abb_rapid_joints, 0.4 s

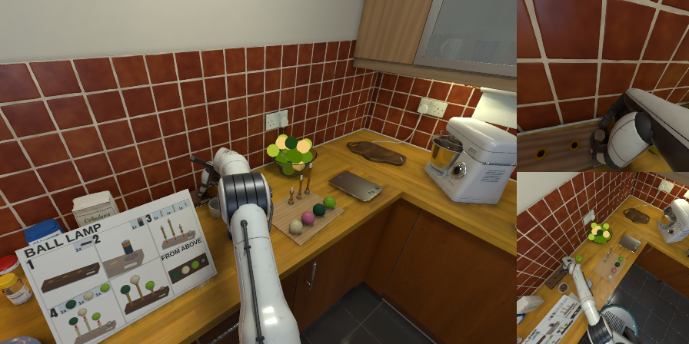R joints 29 51 62 26 32 -14, 856 -316 971, 29 36 -89, 78 -63 0, 24, tips 21 35 176, 22 99 178, 9 61 104, -14 56 91, -30 55 84. Torso joints 543. Base. Head -42 32. Camera 9 95 1631, 63 -57 -53, -67 -74 0
MoveAbsJ [29.2,51.4,62.3,26.0,32.2,-14.1], vmax, fine, tool0;
g_MoveTo 24.0;
Set_thumb [21.4,34.8,176.4];
Set_index [21.6,98.6,178.1];
Set_middle [9.2,61.4,104.4];
Set_ring [-13.9,55.8,91.4];
Set_little [-30.3,55.1,83.8];
Set_torso [542.6];
Set_base [0.0,0.0,0.0];
Set_head [-41.9,32.1];

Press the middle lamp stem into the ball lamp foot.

MoveAbsJ [30.6,48.9,63.2,25.6,34.2,-14.7], vmax, fine, tool0;
g_MoveTo 23.9;
Set_thumb [21.2,34.1,176.5];
Set_index [21.3,97.2,178.1];
Set_middle [9.3,61.7,105.1];
Set_ring [-13.9,56.9,94.0];
Set_little [-30.3,55.1,84.8];
Set_base [0.0,0.1,0.0];
